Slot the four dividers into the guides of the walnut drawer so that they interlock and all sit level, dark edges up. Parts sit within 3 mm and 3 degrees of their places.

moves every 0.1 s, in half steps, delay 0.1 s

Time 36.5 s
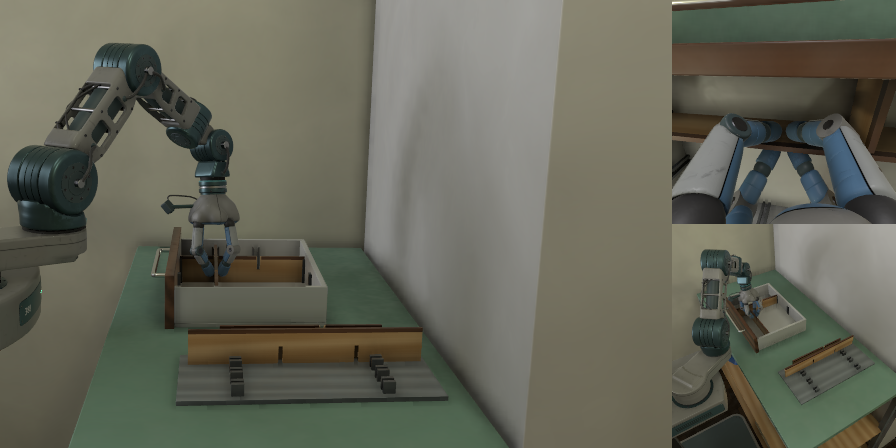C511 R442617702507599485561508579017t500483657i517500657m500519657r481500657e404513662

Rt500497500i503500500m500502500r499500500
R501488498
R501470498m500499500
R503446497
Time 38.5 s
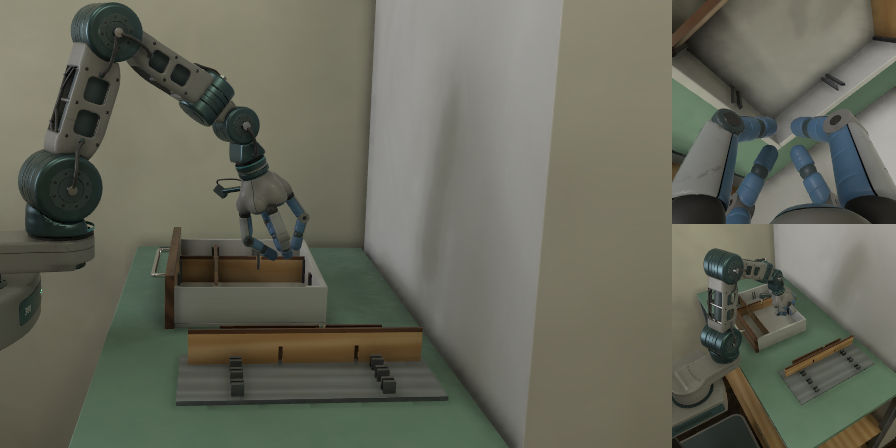C511 R479595665535592517589461524029t500476657i524500657m500524657r477500657e405496621

R568500433508534502500
R568500433505534506500
R568500433502536507500
R568500435502536509500
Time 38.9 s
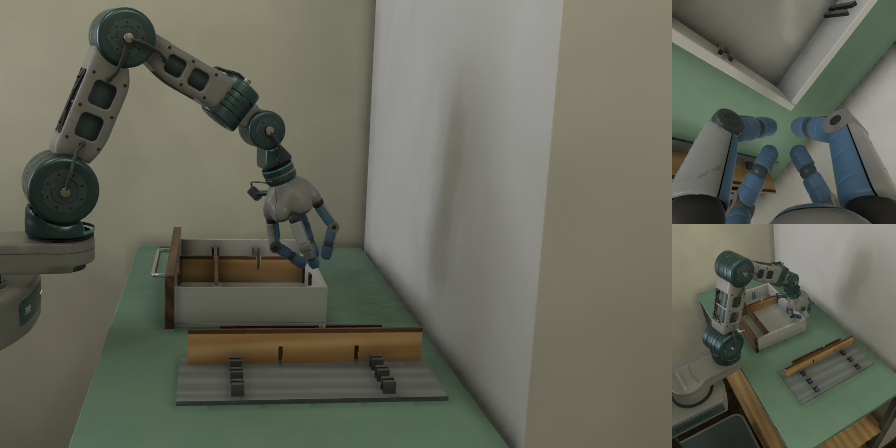C511 R496595648538592513593463495029t500476657i524500657m500524657r477500657e413498616

R567500437502534509500
R568500435502534509500
R568500433504534507500
R568500433507534504500
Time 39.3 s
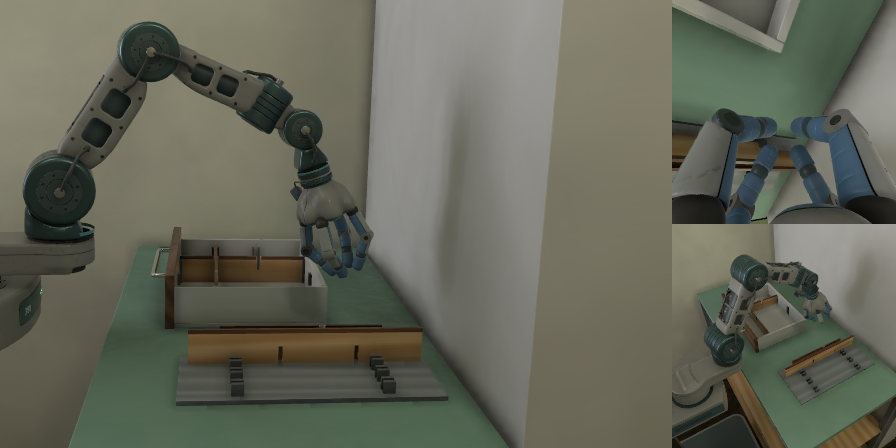C511 R508595636534594505591469473029t500476657i524500657m500524657r477500657e424504615

R568500433510534501500
R571504431513532500500
R573510430513528500500
R569522431509520498500
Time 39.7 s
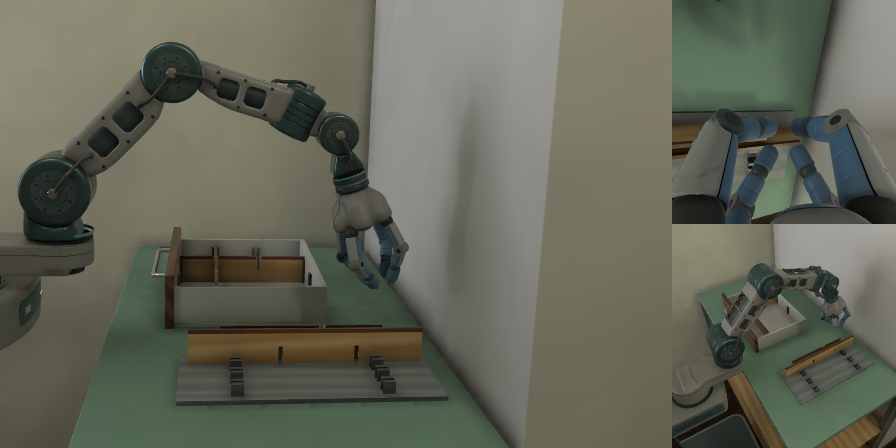C511 R525596619532595504581475446029t500476657i524500657m500524657r477500657e435511609

R560536439505510497500
R544540457503504497500
R523538478
R508524494
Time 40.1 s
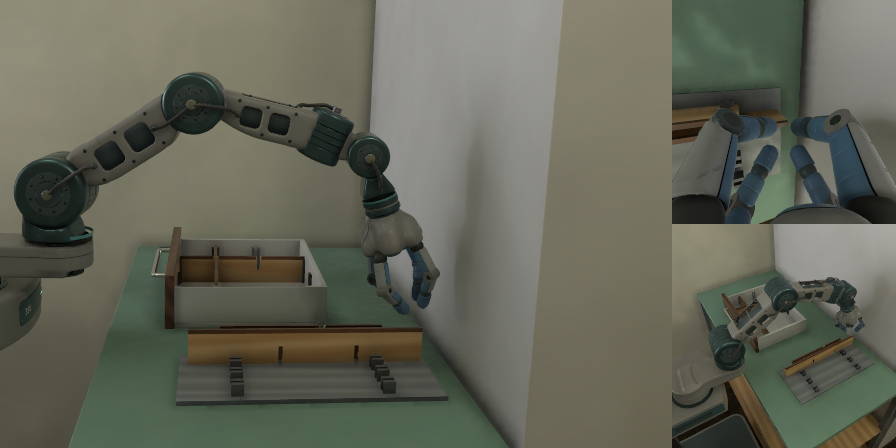C511 R536603608533594505576477439029t500476657i524500657m500524657r477500657e445523601

R500510500
hold
hold
hold
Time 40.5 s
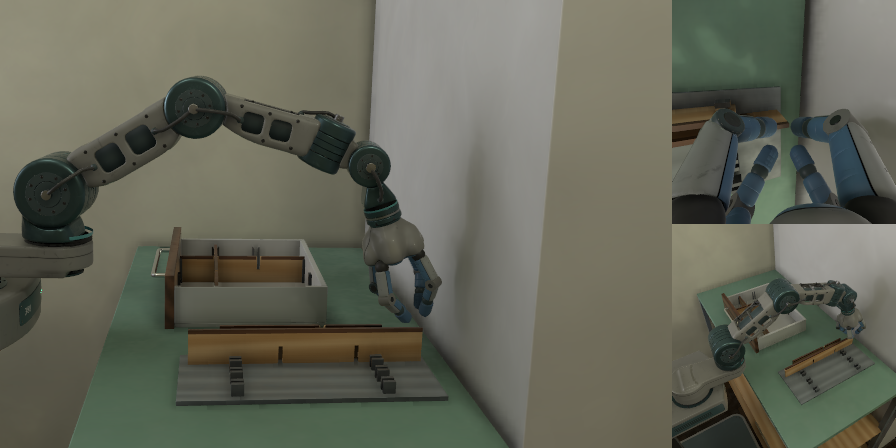C511 R537606607534594505576476439029t500476657i524500657m500524657r477500657e446524601

hold
R500514500t500502500i498500500m500498500r502500500
R500530500t500503499i494500498m500493498r506500498
R502538501t500502500i498500500m500498500r501500500
R499538502t500504498i492500497m500491496r508500497
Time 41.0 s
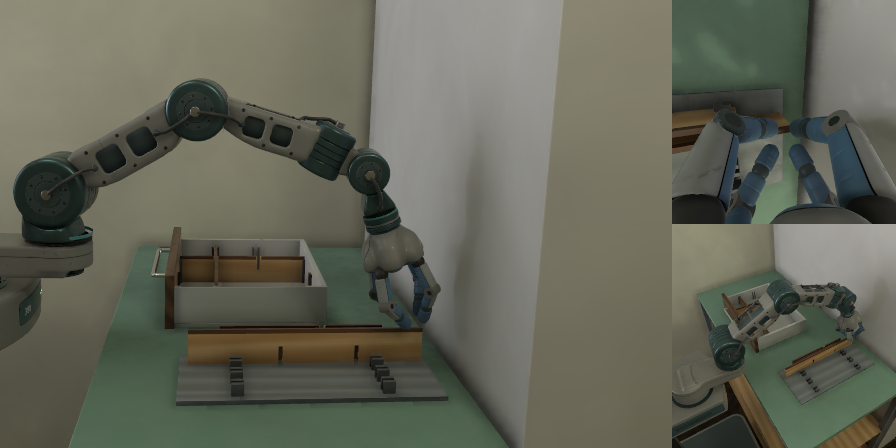C511 R537610607534594505576476439024t500478656i521500656m500520657r479500656e447525601

R499532502t500500501i501500501m500502501r498500501
R500526500t500502499i495500498m500495498r505500498
R500514500t500497502i503500502m500504502r496500502
Rt500499501i503500501
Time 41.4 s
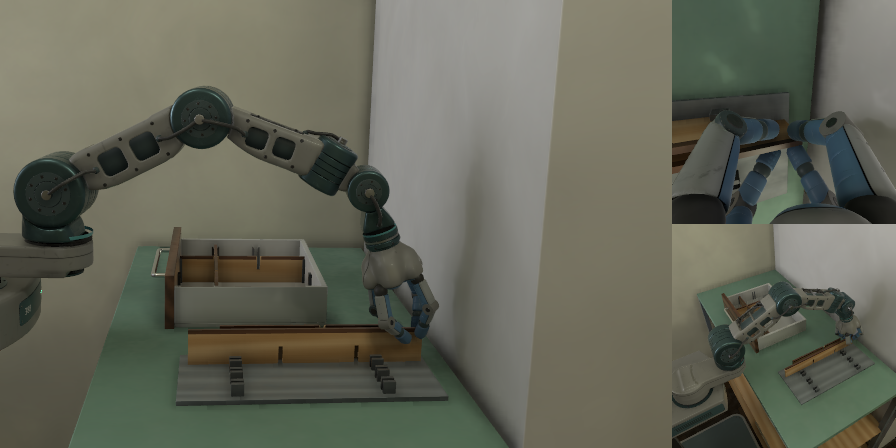C511 R537616607534594505576476440020t500479656i519500656m500518656r481500656e449528601

Ri504500502m500504502
hold
Rt500505500i496500500m500496500r504500500
Ri495500500m500495500
Rt500505500i495500500m500495500r505500500
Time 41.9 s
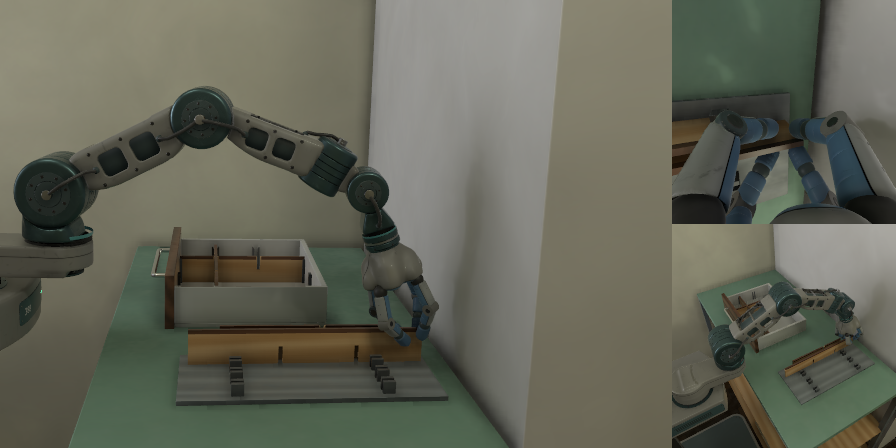C511 R537617607534594505576476440024t500478657i521500657m500521658r479500657e449528601

Rt500505500i495500500m500495500r505500500
Rt500505500i495500500m500495500r504500500
Rt500501500i499500500m500499500r501500500
Rt500508495i488500493m500487492r512500493
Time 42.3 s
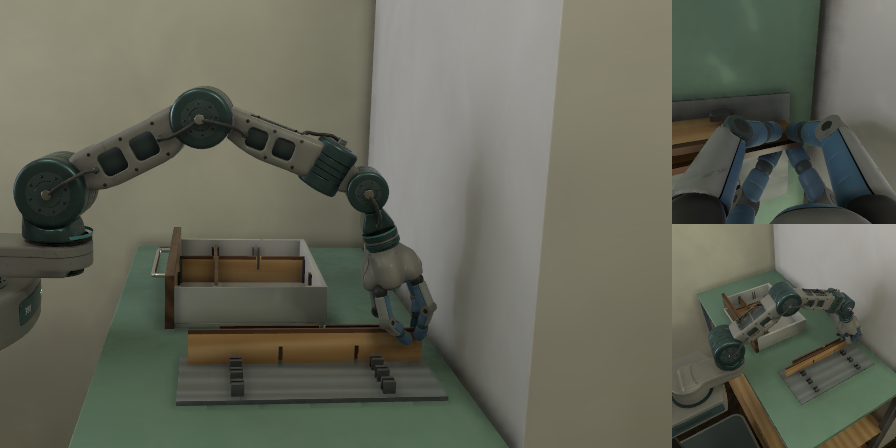C511 R537617607534594505576476440013t500484658i516500658m500516658r484500658e449528601

Rt500515490i476500485m500475484r524500485
R501500498t500521486i469500478m500468477r531500478
R503498497t500519488i471500480m500470479r529500480
R507500492t500518489
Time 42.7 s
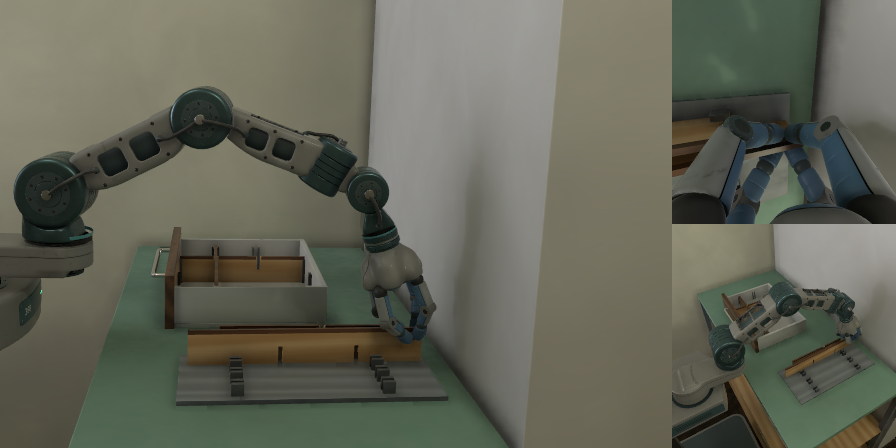C511 R537617607534594505576476440008t500487656i513500656m500513657r486500656e449528601

R512500489r528500481
R513500485
R512498487
R509500490
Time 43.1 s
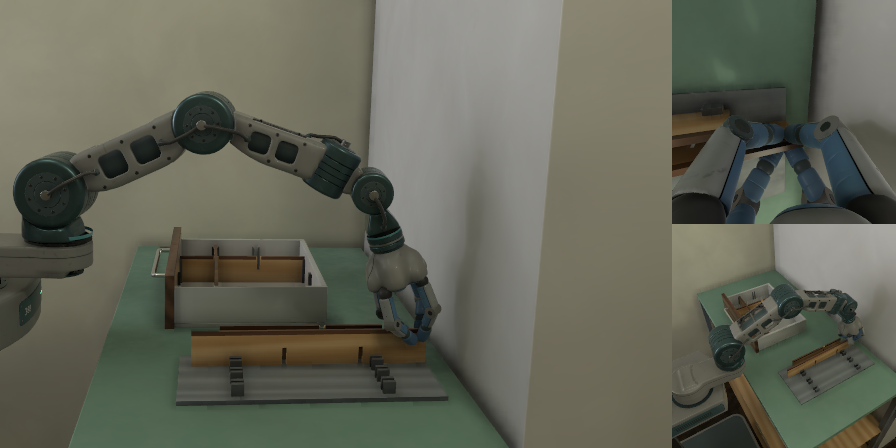C511 R539617605534594505576476439007t500487656i513500656m500513656r487500656e450531600

R506500493
hold
R500498500
hold
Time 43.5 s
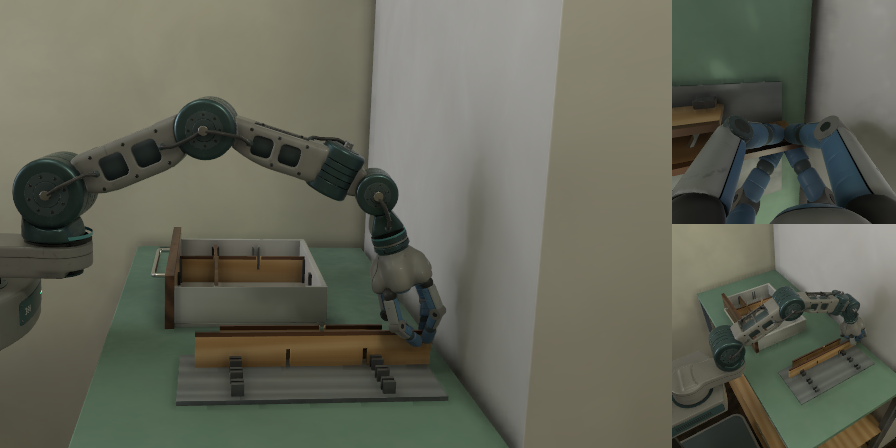C511 R541617604534594505576476439007t500487656i513500656m500513656r487500656e451532599

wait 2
Rt500509495i485500491m500484491r515500491
Rt500499500i501500500m500499500r501500500
Rt500498500i502500500m500502500r498500500
Rt500496500i504500500m500504500r496500500
Rt500495500i505500500m500506500r494500500
Rt500494501i506500500m500507500r493500500
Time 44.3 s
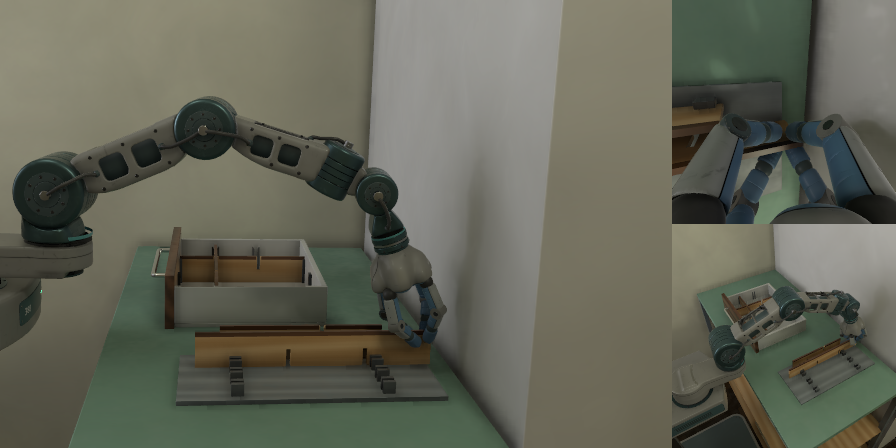C511 R541617604534594505576476439013t500484656i516500657m500516657r484500657e451532599

Rr495500501
Ri503500501
R500490500
R500470500
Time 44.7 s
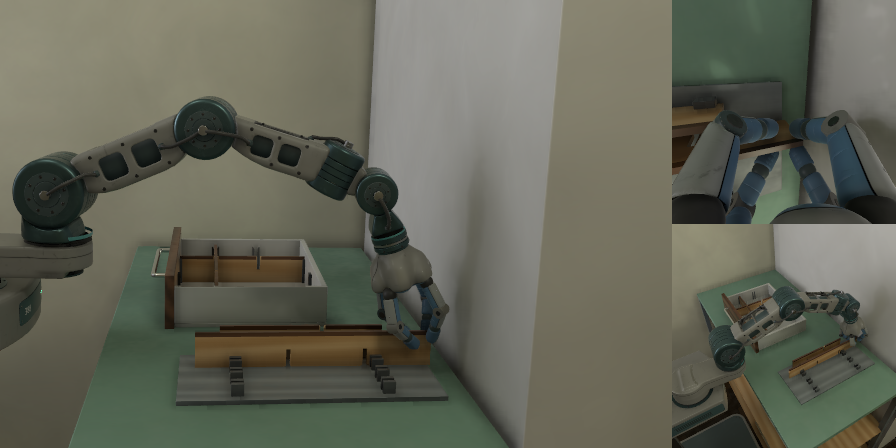C511 R541617604534594505576476440025t500478657i522500657m500522657r478500657e451532599

R492448500499500502500
R475430501498500506500
R448438501495502511500m500499500
R420462503493502517500
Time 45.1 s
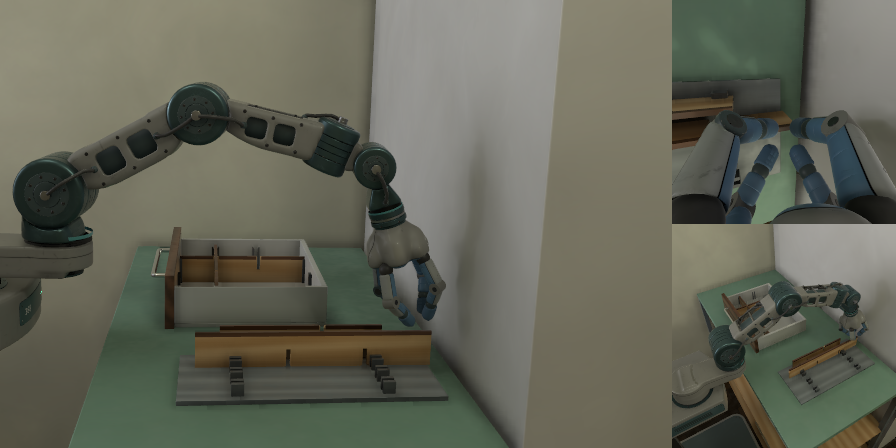C511 R537605604531595504576477440026t500478657i522500658m500523657r478500657e448526599

R400486506491500522500
R394496506491500524500
R392500505491502524500
R394500504491502524500
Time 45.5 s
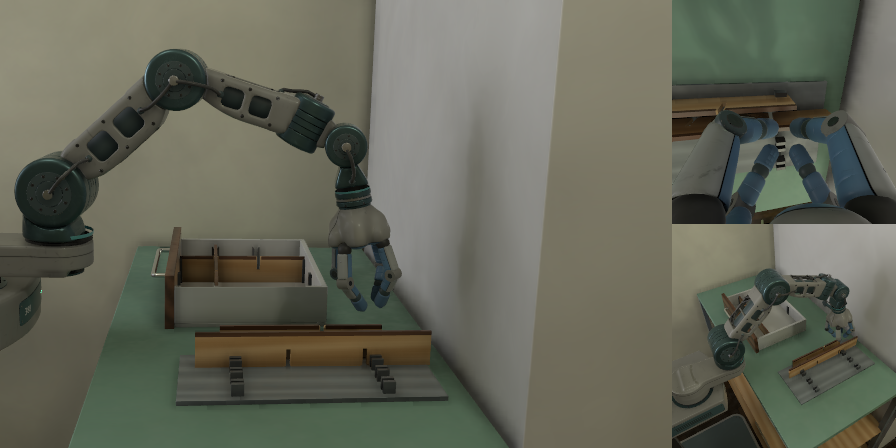C511 R516601604517599498579485440025t500478657i522500658m500522657r477500657e438514602

R398502505491502522500
R403506504492502519500
R422512504494500513500
R451518502498500508500
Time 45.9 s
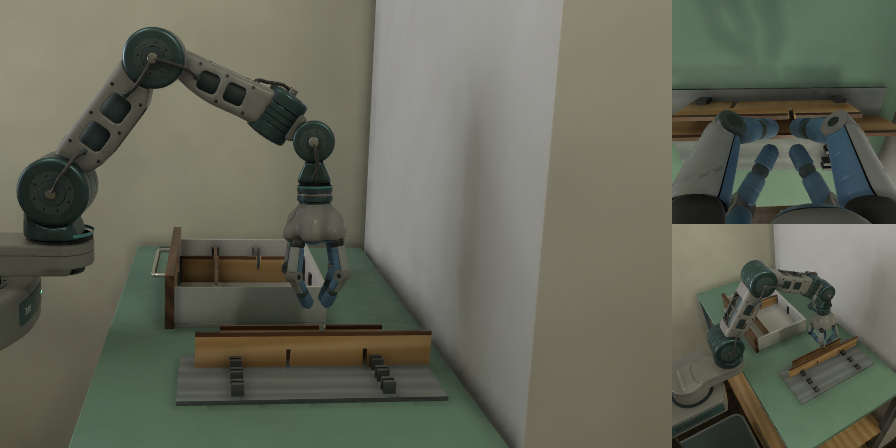C511 R494602605504600492579492440025t500478657i522500658m500522657r477500657e429506606

R477518501
hold
R498502499
hold
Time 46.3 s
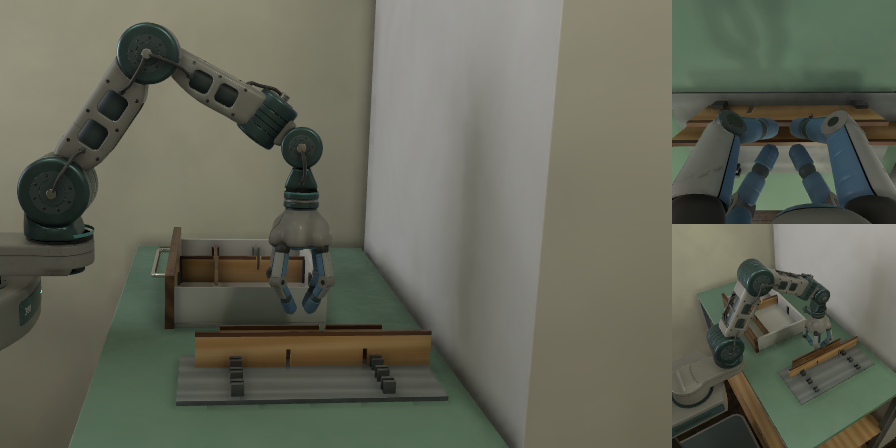C511 R489605605501600492580494440025t500478657i522500658m500522657r477500657e426504606

hold
R500516500t500502499i496500498m500498499r503500499
R500530500t500505498i491500496m500492497r509500497
R500538500t500502500i496500499m500497499r503500499
R500536500t500505498i492500497m500492497r508500496
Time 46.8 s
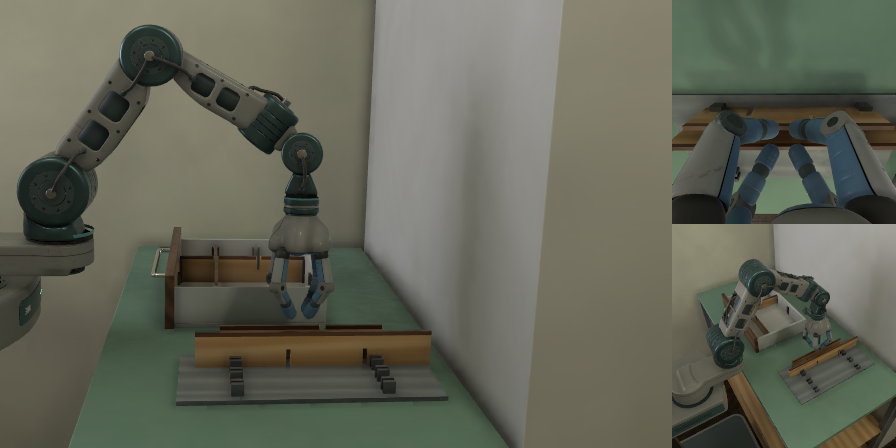C511 R489607605501600492580494440024t500479657i521500657m500521657r479500657e428505606

R500532500t500497501i504500502m500504502r497500501
R500526500t500498501m500503502r497500502
R500516500i506500503m500505503r495500503
hold
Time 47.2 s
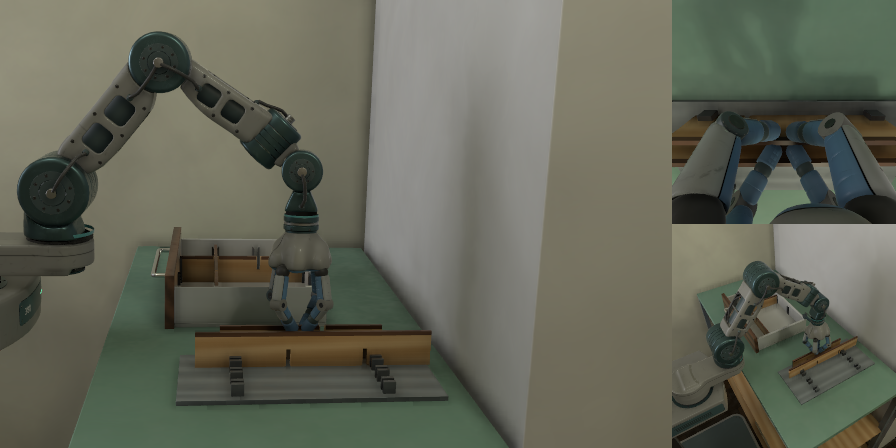C511 R489615605501600492580494440019t500480656i518500656m500518656r482500656e431508607

Ri501500501
hold
Rt500504500i494500500m500494500r505500500
hold
Rt500505500i494500499r505500500
